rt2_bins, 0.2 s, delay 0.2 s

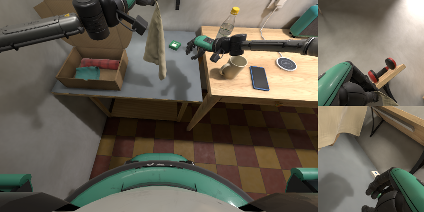R 656 -166 101, 28 28 -92, 65 65 39, 20, tips 15 30 125, 21 64 126, 4 64 125, -13 65 121, -28 67 109. L 596 21 359, 69 -39 -61, -53 31 -79, 0, tips 15 -42 126, 22 -52 126, 6 -47 126, -13 -47 122, -27 -49 110. Base. Head 0 55. Camera 129 0 543, 46 0 -89, 0 -100 0

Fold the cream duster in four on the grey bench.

0 128 128 128 128 128 128 201 128 128 128 128 128 128 128 128 128 128 128 128 128 128 128 128 128 128 128 128 128 255 128 128 128 128 128 128 128 128 128 128 128 128 128 128 128 128 128 128 128 128
